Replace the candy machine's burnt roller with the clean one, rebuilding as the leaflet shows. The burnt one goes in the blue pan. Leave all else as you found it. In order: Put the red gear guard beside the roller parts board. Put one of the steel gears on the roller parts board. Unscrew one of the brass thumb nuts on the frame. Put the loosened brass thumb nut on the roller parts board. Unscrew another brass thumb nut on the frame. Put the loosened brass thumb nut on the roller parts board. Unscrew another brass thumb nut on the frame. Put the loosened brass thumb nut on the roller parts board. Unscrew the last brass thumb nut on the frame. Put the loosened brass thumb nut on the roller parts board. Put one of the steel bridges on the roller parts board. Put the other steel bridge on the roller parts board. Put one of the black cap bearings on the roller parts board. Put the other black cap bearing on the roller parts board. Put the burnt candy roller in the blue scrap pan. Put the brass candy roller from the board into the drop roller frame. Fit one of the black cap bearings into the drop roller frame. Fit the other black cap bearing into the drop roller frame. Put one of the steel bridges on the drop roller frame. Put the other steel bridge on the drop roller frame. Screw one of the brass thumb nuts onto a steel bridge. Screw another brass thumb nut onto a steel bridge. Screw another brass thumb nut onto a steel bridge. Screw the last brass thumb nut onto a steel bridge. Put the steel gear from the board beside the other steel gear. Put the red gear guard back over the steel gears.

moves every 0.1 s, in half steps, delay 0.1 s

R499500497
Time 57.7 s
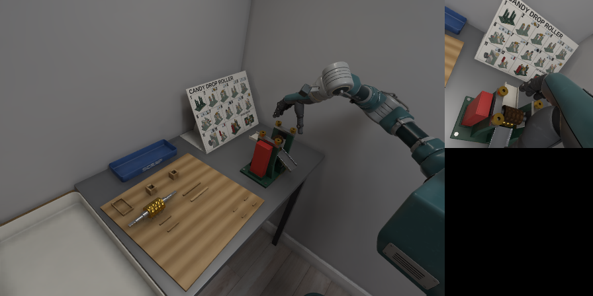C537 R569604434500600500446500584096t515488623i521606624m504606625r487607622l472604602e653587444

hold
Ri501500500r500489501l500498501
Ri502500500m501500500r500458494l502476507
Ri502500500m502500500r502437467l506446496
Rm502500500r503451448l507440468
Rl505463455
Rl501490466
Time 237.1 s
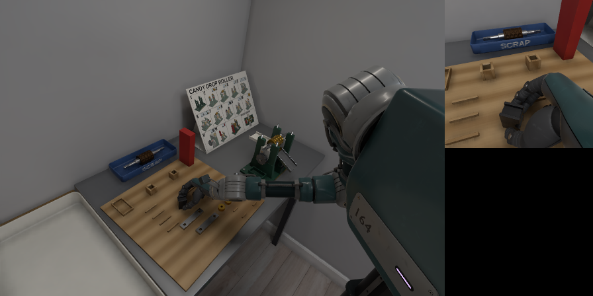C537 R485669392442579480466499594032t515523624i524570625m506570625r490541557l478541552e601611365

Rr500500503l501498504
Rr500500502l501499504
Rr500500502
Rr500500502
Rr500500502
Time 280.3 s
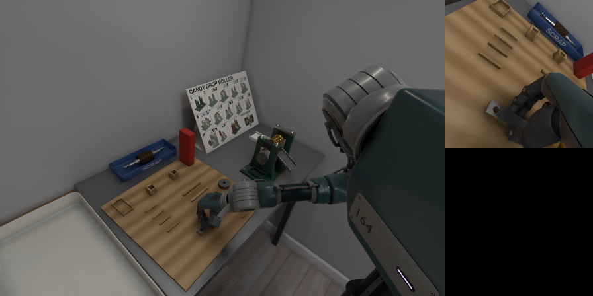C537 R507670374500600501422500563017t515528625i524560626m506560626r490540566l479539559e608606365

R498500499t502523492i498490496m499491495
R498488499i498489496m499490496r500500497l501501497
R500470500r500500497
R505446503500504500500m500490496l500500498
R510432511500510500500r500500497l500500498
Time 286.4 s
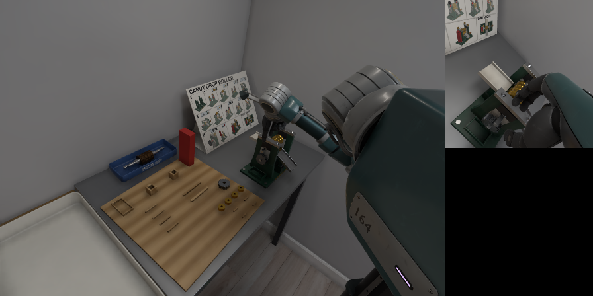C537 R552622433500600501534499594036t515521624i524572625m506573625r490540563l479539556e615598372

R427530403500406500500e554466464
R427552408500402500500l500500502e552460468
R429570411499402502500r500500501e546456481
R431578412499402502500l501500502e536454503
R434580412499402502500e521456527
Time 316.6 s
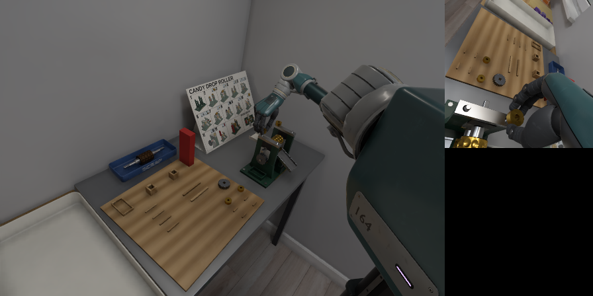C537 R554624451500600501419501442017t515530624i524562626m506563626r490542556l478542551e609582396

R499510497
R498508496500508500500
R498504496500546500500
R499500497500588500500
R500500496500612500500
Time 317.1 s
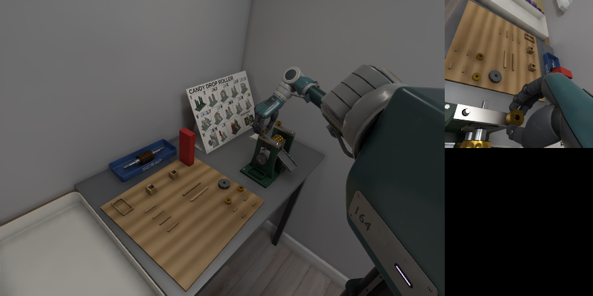C537 R554626451500600500409501459017t514530624i524562625m506563626r490542556l478542551e610584393

R500502496500618500500t503515496r500501500
R499502497500620500500
R500500496500620500500e508548421
R499502495500620500500
R499502495501620498500t504514496i498492497m500491496e464562444
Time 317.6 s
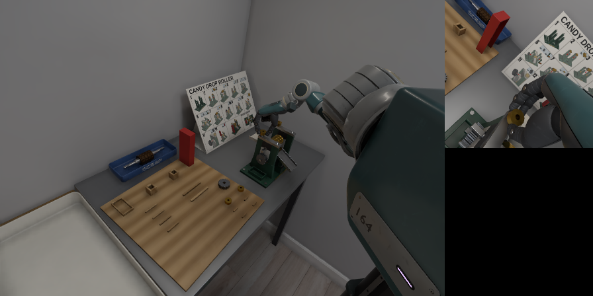C537 R555626450500600500423500564017t514531624i525562626m506564626r490543556l478542551e616598369

R498502496501620498500
R498500496501612498500
R498496496502574501500
R498494496500532500500
R500494496
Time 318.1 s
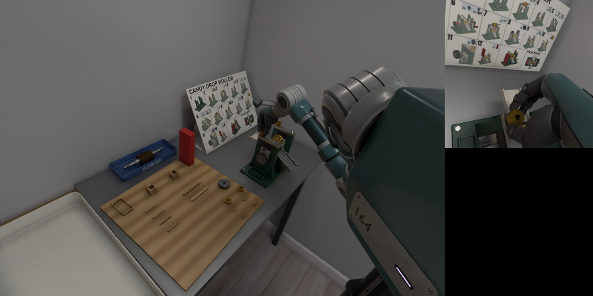C537 R555625450499600501485499599017t515531624i524562625m507564625r490543556l478542551e605609363

hold
R499494495501500498500
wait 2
R498496496t501507498i499496499m500495498
R499498495t500499500i500499500m500499500
R499498483i500501500m500501500
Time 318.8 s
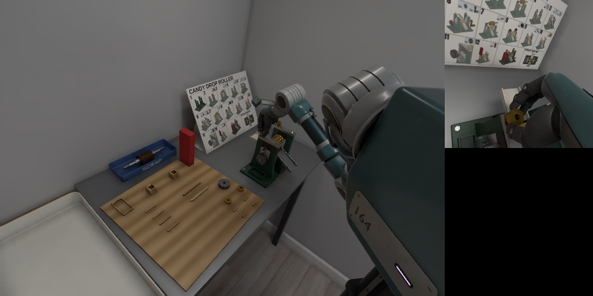C537 R555625450500600501486499599018t515531624i524563625m507564626r490543556l478542551e604609363

R506498474t500498500i500501500m500501500
R528500480t500497500i499501499m500500499
R548500489t500497500i499498499m500498498
R547502476t500495500i497496498m500499498r500498503l500499503
R525502459i497492498r500497504
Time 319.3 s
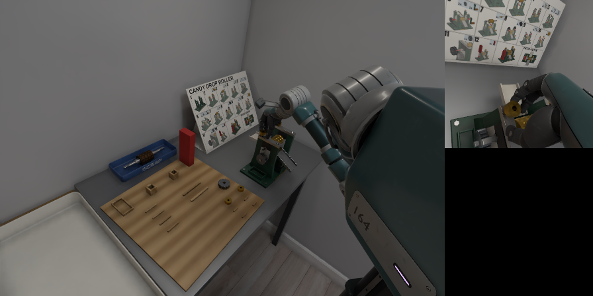C537 R559625448500600501486499599030t515528624i526576627m507568626r490543556l478542551e607608359

R482500464i498492498r500498506l501498506
R446500482i499495499l500499503
R425500493i501500500l500500502
R423502496i502507502r500500502l500500502
R436504513i502509502m501505502r500500502
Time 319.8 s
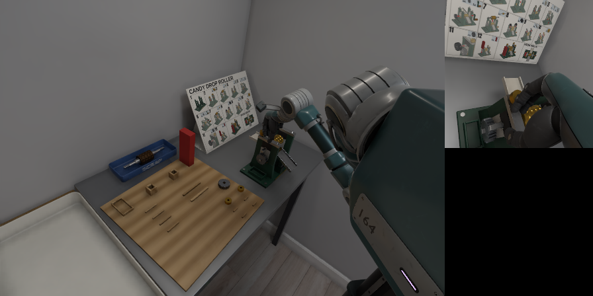C537 R557625442501600501488499599025t515524624i522562623m505566624r490541562l478540556e606610357

R470508536m501510504r500500502
R520504533i500501500r500500502l501500502
R556498512m500501500
R572498501m500499500
R570498500m499494499
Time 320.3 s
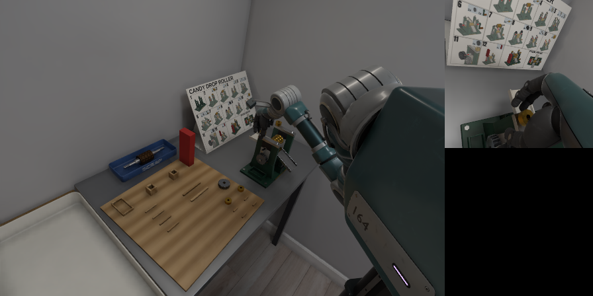C537 R554625447500600501485499599035t515524624i524571625m507577627r490540566l479539559e605610360

R552500482m499492498
R524500460i498491499m500498499
R479500464i499494500
R444500481i500498500m500501500
R425500493i500501500
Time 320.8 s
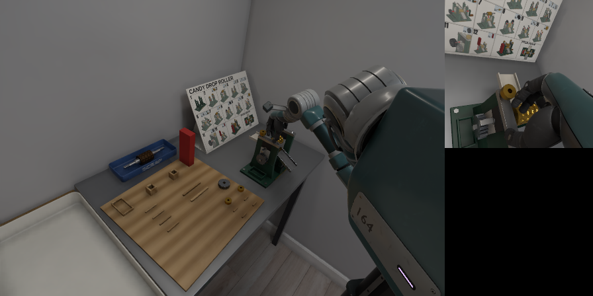C537 R562625442500600501486499599030t515524624i523568625m506569625r490540566l479539559e608609354

R423502496i502508501
R438504514i502510502m501505502
R470508536i501503501m501510504
R517506534m502510504
R555498514i500499500m501502501
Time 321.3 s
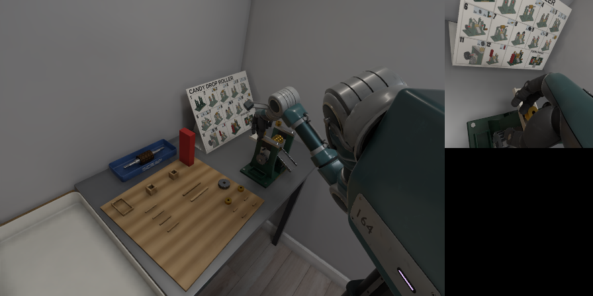C537 R548626445501600501486499599032t515524624i524571626m506569625r490540566l479539559e600612362

R572496501m500499500
R570496500m499494498
R551500481i498495499m499493498
R521500461i498490498m500498499
R479500464i499494499
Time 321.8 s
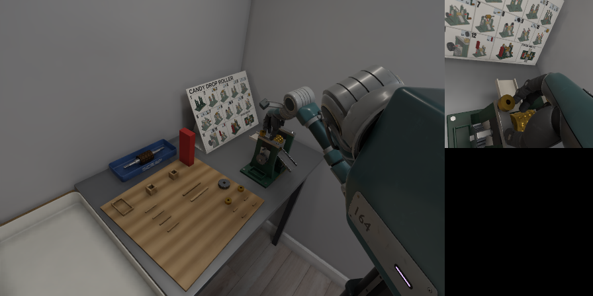C537 R562626447500600501486499599033t515524624i524573626m506570625r490540566l479539559e607609357

R445500483i500499500
R425500493m500501500
R423502496i502508502
R438506514i502510502m501505502
R470508536i501503500m501510504
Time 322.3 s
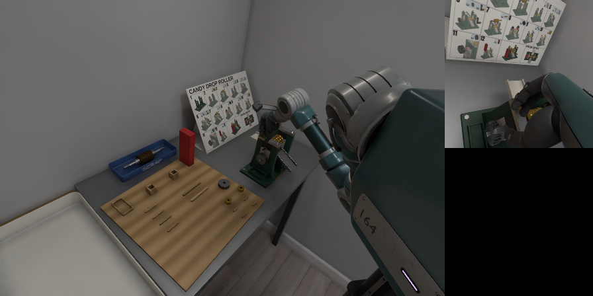C537 R553625441500600502487498599026t515524624i523568625m505562622r490540566l479539559e602612358

R518504532m501509504
R553498513i500499500m500502501
R572496501m500499499
R570498500m499494498
R551500481i498496499m499492498
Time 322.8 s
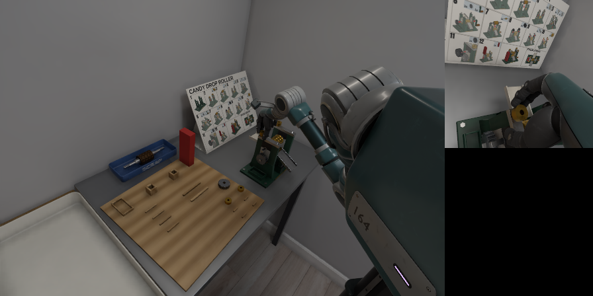C537 R555626447500600501485499599036t515524624i525574626m507576627r490540566l479539559e604610360

R521502461i497491499m500498500
R479500464i498494499
R446500482i500497500
R425500493i501501500
R421500495
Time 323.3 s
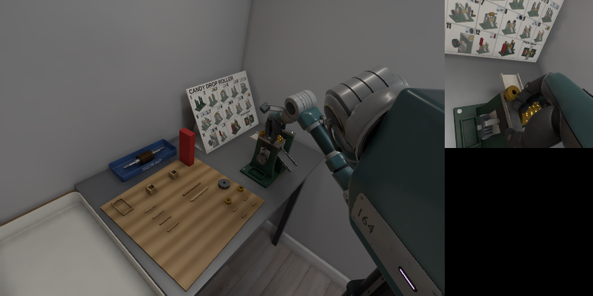C537 R559626442501600501487499599028t515524624i521563624m506569625r490540566l479539559e606611355

R438504514i502510502m501505502
R469508537i501503501m502511504
R517504534m501508502
R548498513i500499500m500502500
R544496508m500498499
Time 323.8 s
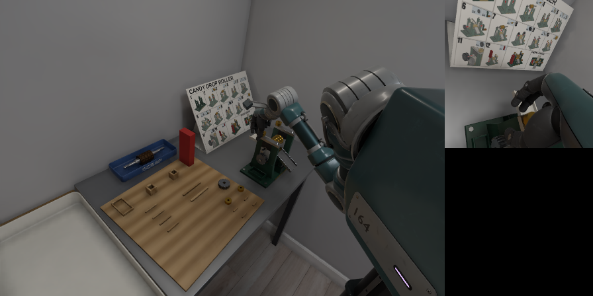C537 R549626447501600501486499599033t515524624i524571626m507572626r490540566l479539559e599612362

R518498517
R499500518m499493498
Rm499496499
Rm500499500
Rm500501500
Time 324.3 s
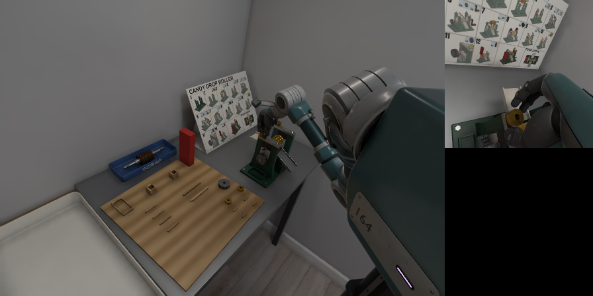C537 R555626450500600501486499599031t515524624i524570626m506569625r490540566l479539559e602611363

hold
R499500490
R502500478
R517500475e518496481
R541498490
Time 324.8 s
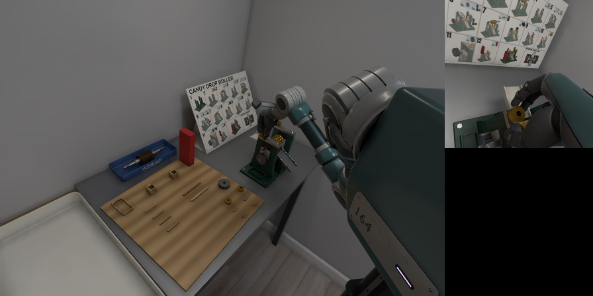C537 R555626448500600501486499599035t515524624i525574626m506574626r490540566l479539559e603611360

R551500488i499496499m500495500
R539500470i497491498
R503500460i498490498m500499500
R462500473i499495499
R434500489i500500501m500501500
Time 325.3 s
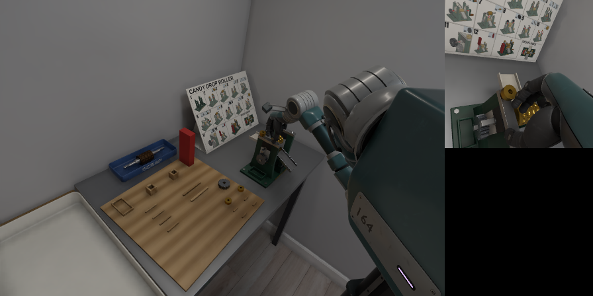C537 R562626442500600501486499599030t515524624i523568624m506569625r490540566l479539559e608610354

R421502493i502505501
R429502509i503510502
R442504543i502508501m501510503
R489508558i500502501m502512504
R535504542i499499500
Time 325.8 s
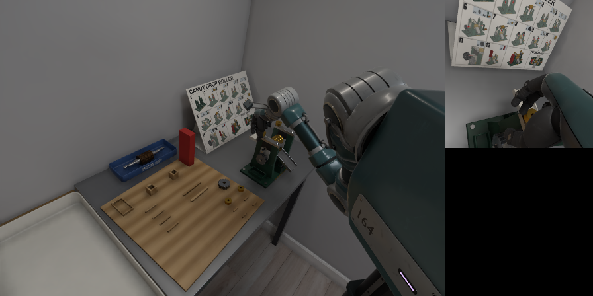C537 R547626447501600501486499599031t515524624i524571625m506569625r490540566l479539559e599613361

R551498512m501500500
R533496496
R508498495m499498499
hold
hold
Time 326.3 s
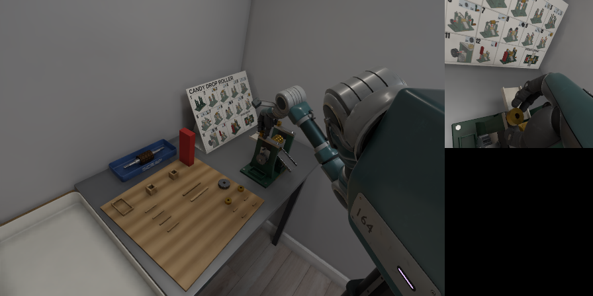C537 R555626450500600501486499599032t515524624i523570625m506571625r490540566l479539559e602611362

hold
hold
R500498496500454500500
R499500497500408500500
R504498500500382500500
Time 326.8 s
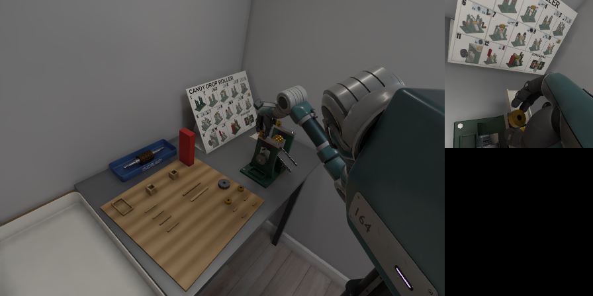C537 R554627450501600500467500594032t515524624i523570625m506570625r490540566l479539559e604610363

R503498499501380503500e558428551
R500496500501380503500
R496498500501380503500e505446577
R496496500502378501500
R497498498501378503500
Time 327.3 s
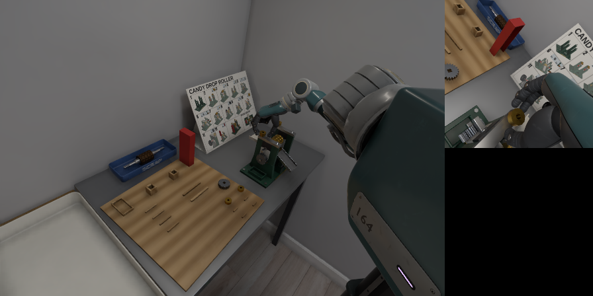C537 R555627450501600501402501521032t515524624i523570625m506570625r490540566l479539559e617593375

R498496499499380502500
R497498498500380500500
R497496498500378500500
R498498496500386500500
R499496497498426499500
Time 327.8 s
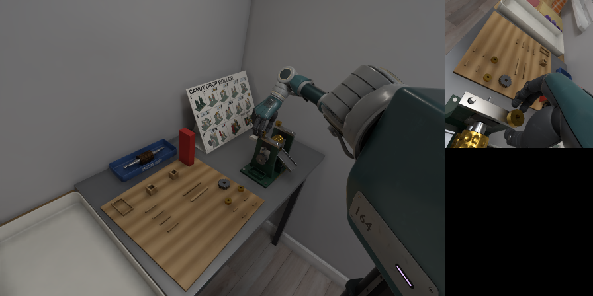C537 R554627451500600501433501426032t515524624i523570625m506570625r490540566l479539559e608580397

R499498497
R500498496499494497500
hold
R497498498500500500500
Rt500505500i500496500m500496500
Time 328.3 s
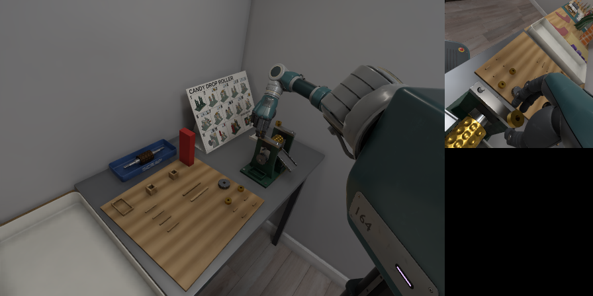C537 R555627450501600501451501413032t515524624i523570625m506570625r490540566l479539559e603576404

R497500498500502500500
R499500497500504500500t500505500i500496500m500496500
R499498497500508500500t500504500i500496500m500496500
R499498497500532500500t500499500i500496500m500496500
R499500495501568498500i500495500m500496500
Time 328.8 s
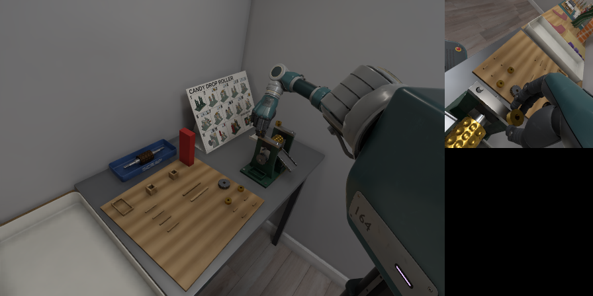C537 R554627451500600500443500418021t515528625i524564625m506564625r490540566l479539559e604577402

R499500495501596498500t500503499i500499500m500499500
R500500496502608501500t501510498i499498499m500497499r500500499l500500499
R499500497502610501500t501515496i499496498m500495497r500500497l500500497e529568415
R499500497502610501500t502514496i499493497m500494497
R497500498500610500500i499491498m500492497r500500497l501500497e511562416
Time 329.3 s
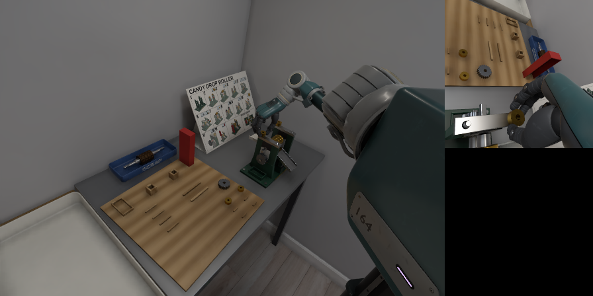C537 R555627450501600501400501492018t514531624i524564625m506564625r490540563l479539557e613591383

R498498496500610500500t503510498i499493498m500494498r500500497
R498498496500610500500t503509498m500495498l501501498
R498500496502610501500i499494498r500500497l500500498
R498500496502610501500t505511497m499494498l500500498
R498500496500610500500t506513496i498494498m499493497r500501497l500500498
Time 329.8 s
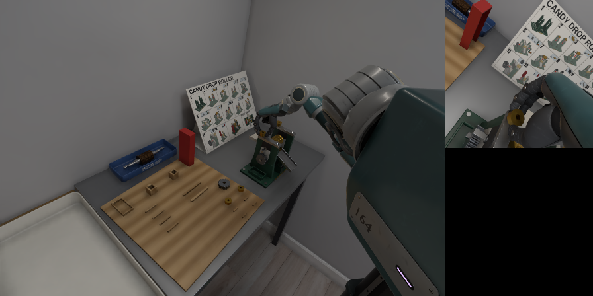C537 R555627450500600501429500570018t512530624i524562625m507564625r490540560l479540554e614600368

R498500499500610500500t505511497l500501498
R500500500500610500500t504508498i499497499m500492497
R500498500501612498500t506509498m500491497r499501499l500501499
R502498501499612497500t507511498i499496499m500490497r499501499
R505498499499590497500t504511497m499489496l500501499e396532518
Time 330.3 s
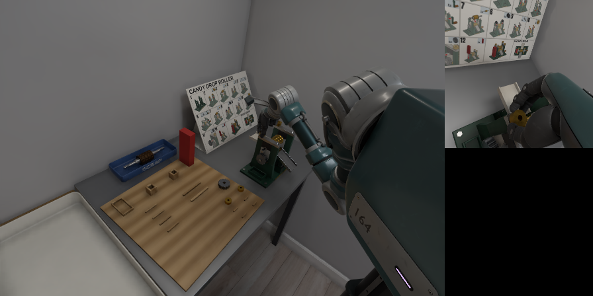C537 R553627450499600501515499599016t516532624i524560624m507566626r490542557l479541552e597613363

R505498496499548497500t502511497r500501499
hold
Rr500501499
R506500494500500500500
hold
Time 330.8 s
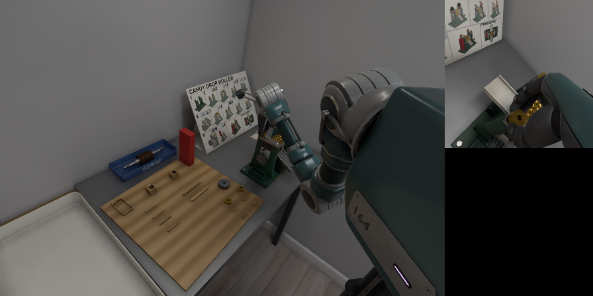C537 R554627450500600501544499590017t515532624i524560625m506566626r490543556l478542551e583618365

R505500496
Rt503509498i499497499m500491497
R505498496t501503499i500499500m500497499
Rt500499500i500501500m500501500
R505498496t500499500i500501500
R504494498t500498500i499501500m500501500
R502476497t500498500i499501500m500502500
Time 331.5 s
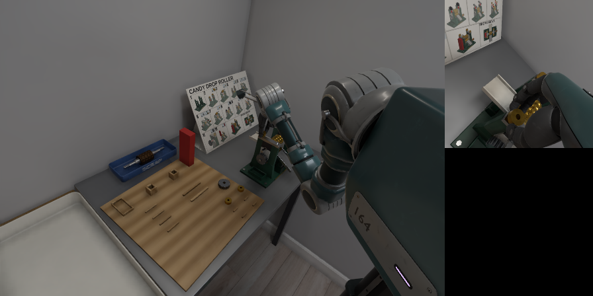C537 R554626450500600501545499589021t515530624i525563625m506568626r490543556l478542551e583618365

R499460495500496500500t500494500i499505500m500505500r500499501l500499501
R491458480500484500500t500492500i499508499m500505499r500499502
R481470465500472500500i500507500m500503499r500498506l501498505
R467486441501454498500r500499504l501499504
R455496422501440498500l501498504
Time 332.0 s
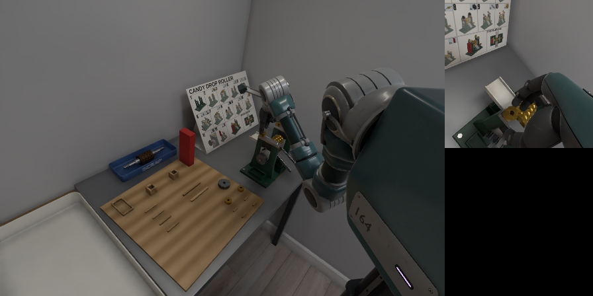C537 R552619446500600501533499594036t515522624i524572625m506573625r490541560l479540554e584617366

R446512403500422500500m500499500r500500502l501498503
R442526394498410499500e571490428
R443556396500404500500r500500502l500500502e593472430
R446580407499402502500r500500502e626438461
R450596412499404502500r500500502e624420487
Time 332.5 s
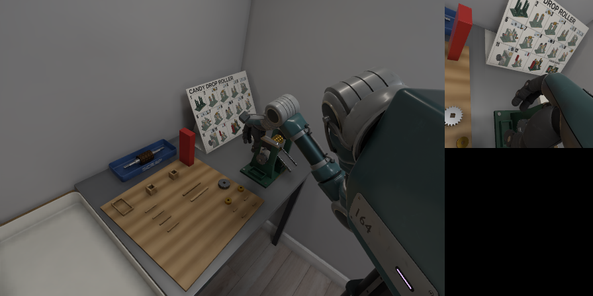C537 R538626422501600502463499593036t515521624i524572625m506572625r490541563l479538558e599615350

R455600415497406501500r500500502l500501501
R456596418498410503500r500500502
R457590423498418503500
R466588440499434502500
R478586459499454502500
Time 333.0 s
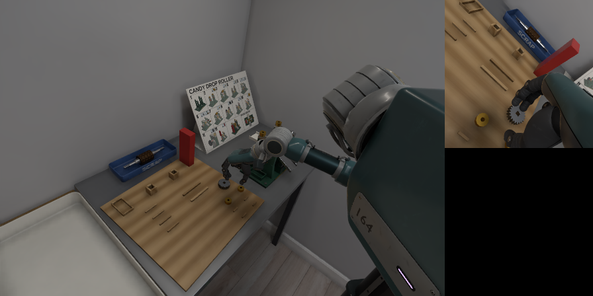C537 R527650403501600501409500541036t515521624i524572625m506572625r490541566l479539559e620600352

R487576478499476502500
R494560490500490500500
R499536495
R499514497
hold
